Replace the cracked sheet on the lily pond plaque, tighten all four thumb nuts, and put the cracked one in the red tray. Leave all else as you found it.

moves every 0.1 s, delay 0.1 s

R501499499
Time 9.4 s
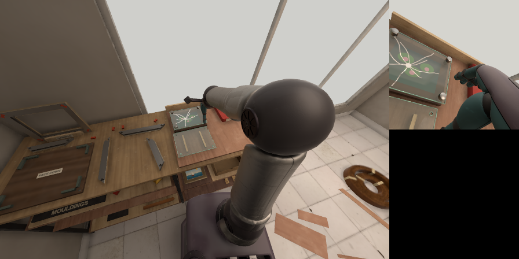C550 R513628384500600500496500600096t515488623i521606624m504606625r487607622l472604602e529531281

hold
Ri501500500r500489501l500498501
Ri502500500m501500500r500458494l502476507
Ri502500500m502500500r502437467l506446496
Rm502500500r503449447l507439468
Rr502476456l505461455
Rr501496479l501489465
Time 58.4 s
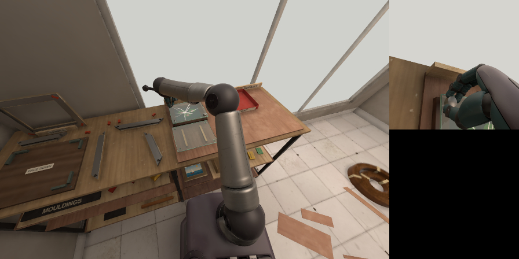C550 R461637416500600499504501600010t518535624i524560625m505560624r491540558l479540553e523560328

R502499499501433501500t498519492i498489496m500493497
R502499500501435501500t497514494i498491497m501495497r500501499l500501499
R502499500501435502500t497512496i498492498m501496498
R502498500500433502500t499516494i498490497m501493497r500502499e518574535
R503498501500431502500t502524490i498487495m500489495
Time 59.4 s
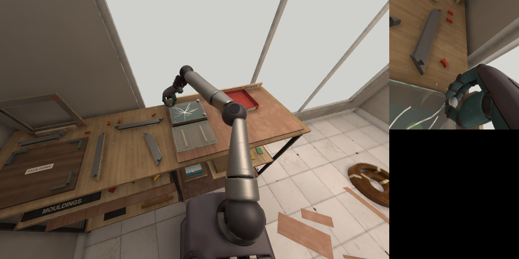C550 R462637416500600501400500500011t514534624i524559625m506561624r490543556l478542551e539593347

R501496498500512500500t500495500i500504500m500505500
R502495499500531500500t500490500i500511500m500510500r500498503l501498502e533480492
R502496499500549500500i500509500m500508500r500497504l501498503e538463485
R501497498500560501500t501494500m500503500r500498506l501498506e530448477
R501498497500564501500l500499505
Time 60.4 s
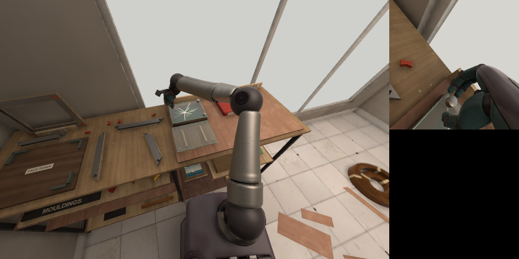C550 R461636415501600499449502586033t515522624i524571625m506570625r490540564l478539558e540565333

R501496501502576500500r500500502l500500501
R500495501502576500500e426518496
R500496500502574499500e430536505
R499498499501571499500t500501500i499499500m500497499e432553512
R499501497501561499500t500511500i499489500m500494499
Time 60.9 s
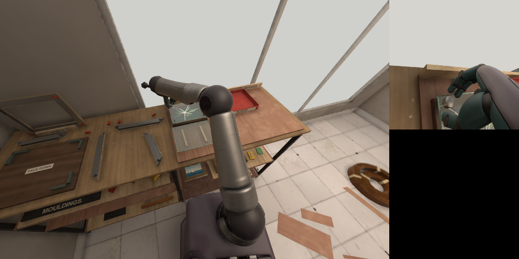C550 R462636416499600499541501591033t515522624i524571625m506571626r490540566l478539560e514563328

R498503496500549499500
R499504495500532499500i500496500m500495500
R500503496499518500500t500497500i500497500m500496500
Ri500501500m500496500
Rt501505499i500497499m500498499r500500499
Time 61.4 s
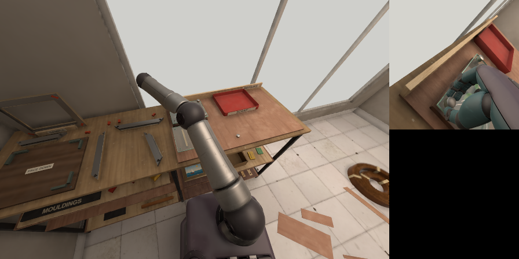C550 R461636416500600501586500551017t515531624i524562625m506563625r490540566l478539560e497581331

R501500498500501500500t502517496i499493498m500495498r500500497l501500498
R501499498t503526491i498488496m499492496l501500497
Rt502520493i498489497r500500497
Rt502516494m500494497r500500497l501500497
R502499499500494500500m500495498r500500497
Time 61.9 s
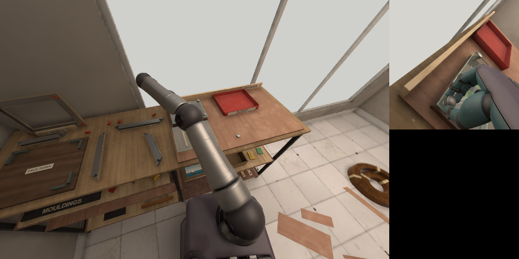C550 R461637416500600500588500548011t515535623i524561625m505559623r490540563l479539557e496582332

R502499499500486500500r500500497l501501498
R502499500500470500500r500500497l500500498
R502499499500454500500e544450490
R502499499500440500500t502518494i498488496r500501497l500500498
R502499498500431500500t502517494i498489496m500497499l500501498
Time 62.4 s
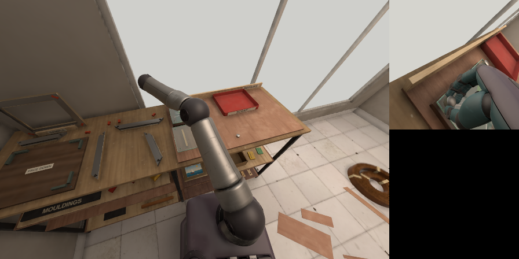C550 R462637416500600500574500568011t515534623i524561625m505558623r490540559l479539554e503573330

R501499497500427500500t503520493i498488496m500496499
R501499497501426500500t503523492i498487495m500495498r499501499l500501499e571480502
R501500496501427500500t503525490i498485494m500493497l500501499
R501500497501430501500t503525490i497482493m500491496r499502499
R500500498501433501500t502523490i497483494l500501499
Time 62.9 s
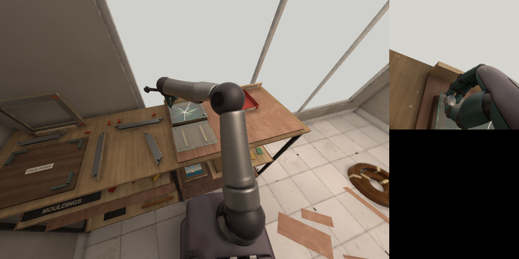C550 R462637416501600499491501600009t515535623i524562626m505558624r490541556l478541551e527560328

R500499498500435501500t502521492i497484495m500492497e561555535
R500499498500436501500t502519493i497485495m500493497
R501499498500434502500t503518493
R502499500500431502500t503515495i497487496m501495498
R502499500499436502500t503511497i498489497m501497499
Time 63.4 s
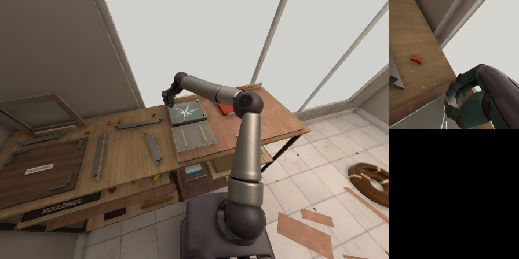C550 R461637416502600500419501558010t514535623i524562626m505558624r490543556l478542551e547577340

R502500500499447502500t501506498i499492497m501500500
R502500498500462502500t500503499i499496499
R502500498500478501500t499501500i499500500m499500500
R502498498500493501500t499499500i499502500m499501500
R502497498500508500500t500497500i500504500m499503500
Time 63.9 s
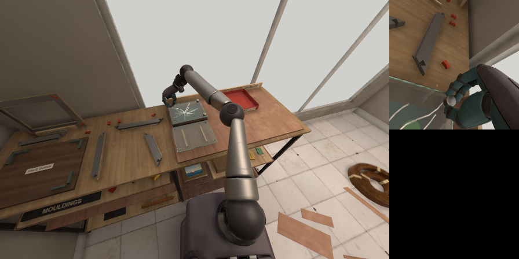C550 R462636416500600500400500496012t515534624i524563626m506560625r490543556l478542551e538594347

R502496498500525500500t500490500i500509499m500510500r500499502l500499501e530484494
R502495498500544500500t500490500i500508499m501512500r501497503l501498505e540467487
R501496498500557500500i500504499r500498506l500499504e535451478
R501498498500564501500m501503501r500499504l501498504e517439472
R500500497501565501500i500499500l501499504
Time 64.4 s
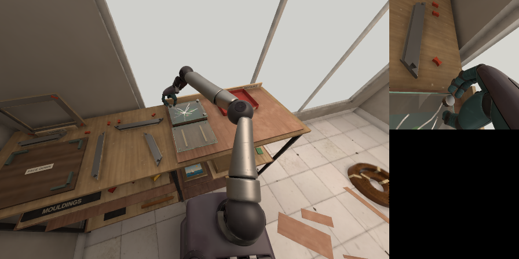C550 R462635416501600500405501530033t515524624i524572625m506571625r490540559l478540554e546586344

R501501498501565501500r500500502l501499504
R500500498501565501500r500500502e451441464
R501498499501568501500r500500502
R501496500501572501500r500500502l500500501
R501495501502575501500r500500502e426492482
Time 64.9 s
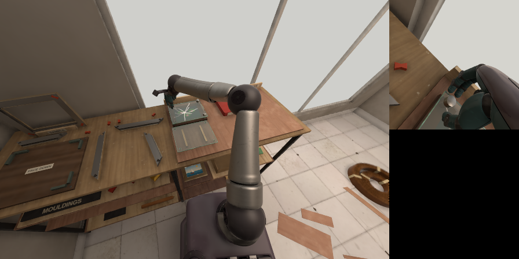C550 R461637415501600499460502592033t515523624i524571625m506571626r490540563l479539559e536563331

R500494501502577500500r500500502e427512493
R500496500502575500500e429530503
R500498500502573499500e431547510
R499500498501565499500t500510500i500490500m500489499
R499502496500552499500t501505500i500498500m500497499
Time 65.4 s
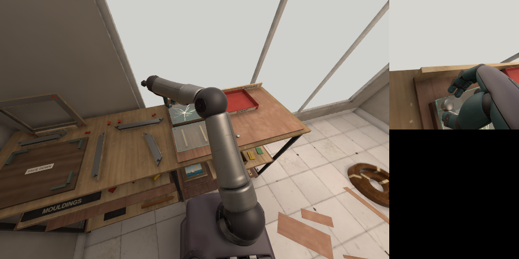C550 R462636417499600500553501585033t515523624i524571625m506571626r490540566l478539559e510565328

R499504495500537499500t502514497i499495499m500494498r500501498l501501498
R500503495499522499500t503521493i498493497m500494496r500500497
R501502496t503524491i499490497m499491496r500500497l501500497
Rt502522492i499490497m499491497r500500497l501500497
Ri499489497m500491498r500500497
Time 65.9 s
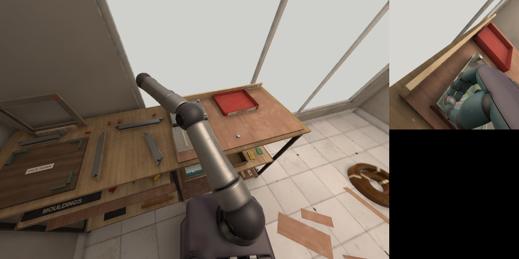C550 R461637416500600501587500549012t516535622i523563624m506562622r490540563l479540557e496581331

Rr500500497l500500498
Rt502521492i498487497m500493498r500500497l500500498
R502501498500496500500t502522491i498487496m500492497l500500498
R502501499500489500500r500501497l500501498
R502501499500475500500
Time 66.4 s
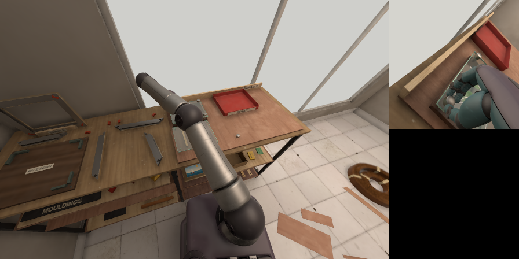C550 R461636416500600501587500549010t516535623i524562625m506559623r490540559l479540554e496582332

R502501499499459500500
R502501499499444500500t501523491r500501499l500501499e553448489
R502501498499433500500
R502501498499427500500
R501501497500425500500t502524490i498489496m500494497r499501499l500501499
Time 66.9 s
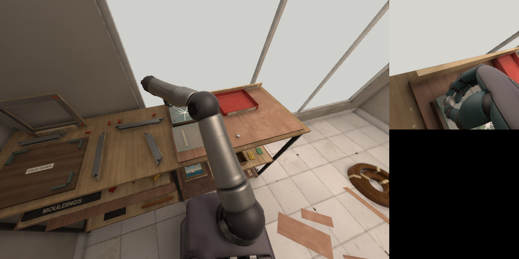C550 R462636417500600500552500585010t516534623i524561624m506558623r490542557l478541552e510565329

R501501496500426500500e572494509
R500501496501429500500e573512519
R500501497501432501500
R500501498501433501500t501521491i497486495m499491497r500501500
R500501498500433501500
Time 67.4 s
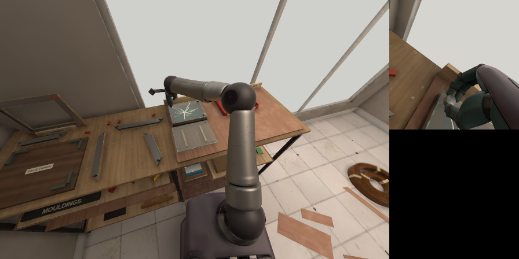C550 R462636416501600500462501592010t516536622i524563625m506560623r490542556l478542551e536562331

R500500498500432501500
R501500498500430502500
R501500498499432502500
R501501497499443502500
R500501497499458502500t502513496i499491498m500494498
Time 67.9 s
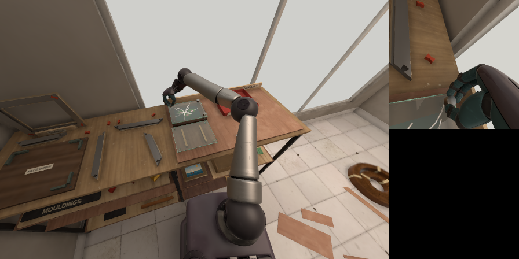C550 R462636416502600501405502531010t515536622i524563625m505560624r490543556l478542551e546585344

R500501496499474502500t500502500i500499500m500499500
R500500496499489501500t500498500i500502500m500502500e487514503
R501499496499504501500t500497500i500505500m500504500
R501497497500520500500t501492500i500508500m500508500r500499501l500499501
R502496498500540500500t501490500i500506500m501509500r500500503
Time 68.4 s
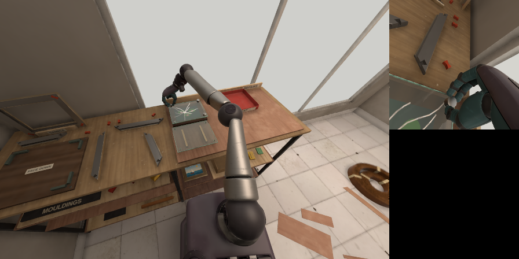C550 R462636416500600500400500496016t514532623i524564625m505563624r490543556l478542551e538594347

R501496498500555500500t501492501m501507501r500498506l500499504
R501497497500563501500t500496501m501503501r500499504l501498506
R500499497500566502500r500497504e498433467
R501500497501567502500r500498504l500500503
R501500498501567502500l500500502
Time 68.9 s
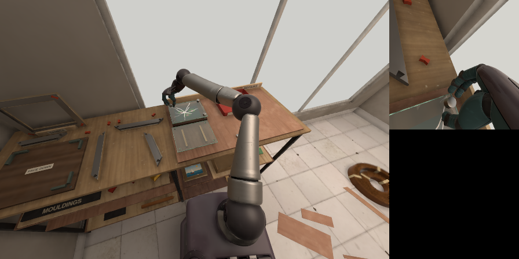C550 R461635416502600500418502558033t515523624i524570625m506571625r490541562l478540557e547576340

R501499499501569501500e438453466
R501497500502571501500r500501501
R501496501502574501500r500501501l501500501
R500494501502576500500e426510492
R499495500502576500500e429529502
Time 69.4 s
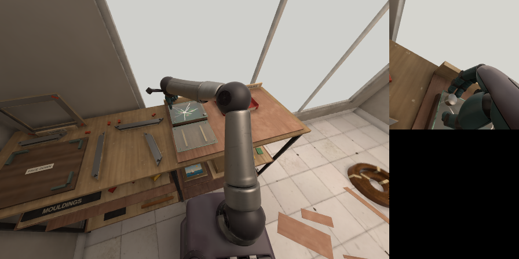C550 R462637415500600498495502600033t515523624i524570625m506571625r490540565l478540559e526559328

R499497500501573499500
R499500498501566499500t500509500i500492500m500491500l500499500
R499502496500554499500t500511500i500490500m500489500
R498503494500539499500t500502500i500495501m500496500
R499503495t501507498i499500500m500499499r500500499l500500499
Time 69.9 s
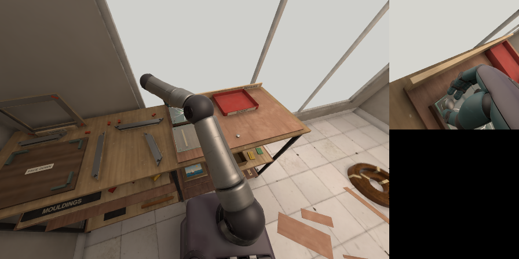C550 R462636417499600501576500565021t515529625i524564625m506564625r490540566l479539559e502573330

R500502496500511500500t502516494i499497498m500496497r500500497l501500498
Rt503529489i498487495m500486494l501500497
R502500498500502500500r500500497l501501497
Ri498486496m499491497r500500497
Rt502522491i498488496r500500497l501500498
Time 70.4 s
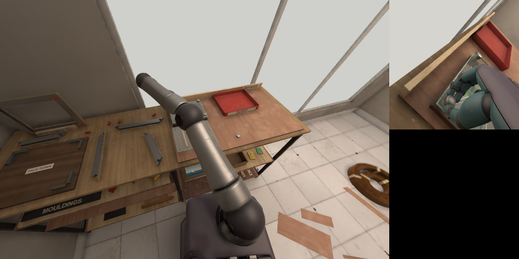C550 R461637416500600501587500549011t515535623i523563625m507560623r490540563l479539556e496581331

Rt503523491r500500497l500500498
R502500499499497500500t503524490i498487495l500500498
R502499499500489500500r500501497l500500498
R502499500500477500500l500501498
R502499500500460500500e538453491
